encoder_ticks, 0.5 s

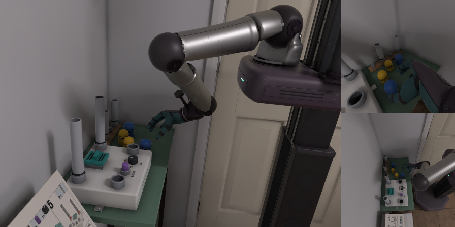R joints -27 103 -31 119 15 -75 110, 424 -113 97, 58 33 -74, 50 -87 0, 63, tips 15 7 124, 24 86 125, 6 86 125, -10 40 66, -21 39 59. Torso joints 842. Base. Camera 295 868 584, 7 -92 -38, -99 -10 8
1745,3219,1691,3401,2219,1198,3296,63,15,7,124,24,86,125,6,86,125,-10,40,66,-21,39,59,842,0,0,2048

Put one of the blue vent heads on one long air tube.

1744,3261,1725,3286,2274,1263,3245,63,15,7,124,24,86,125,6,86,125,-10,40,66,-21,39,59,842,0,0,2048
